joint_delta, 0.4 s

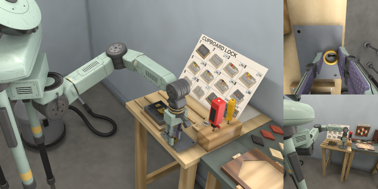R joints -41 104 88 101 76 89 5, 721 -97 33, 0 0 -100, -91 -42 0, 31. Torso joints 618. Base. Camera 464 -1026 932, 10 81 -58, 99 -12 0

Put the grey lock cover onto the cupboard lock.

R496516480493480518506490
